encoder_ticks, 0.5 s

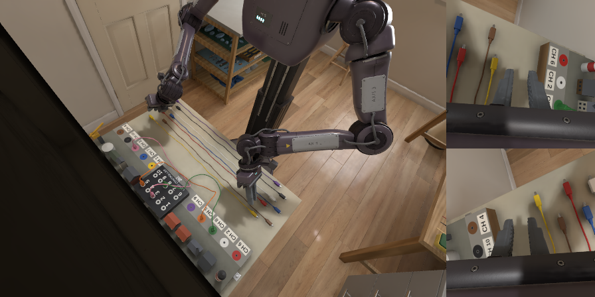R joints 7 39 -44 99 5 -92 -34, 433 -308 927, 19 -56 -81, -92 20 -35, 19. L joints 16 44 -62 102 9 -92 -26, 424 285 927, 29 58 -76, 90 10 42, 19. Torso joints 924. Base. Camera 738 342 1661, -45 -32 -84, -70 71 10
2131,2492,1551,3173,2100,1000,1666,19,2233,2552,1339,3203,2149,1000,1749,19,924,0,0,2048

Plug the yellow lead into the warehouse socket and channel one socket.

2277,2393,1367,2868,1999,954,1613,19,2293,2331,1326,2851,2035,901,1626,19,924,0,0,2048
